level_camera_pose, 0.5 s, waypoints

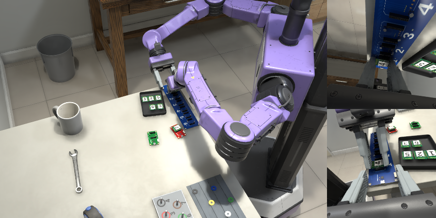R 36 1015 1052, 33 40 -85, -93 0 -36, 59. L 56 1007 1020, -20 84 50, -93 0 -37, 27. Camera 1033, 1 74 67, 100 -1 0
R509754513533540415407500464059 L514752505480584550407500463027

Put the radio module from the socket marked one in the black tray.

R509754513534540415407500463049 L514751505483589542407500463000
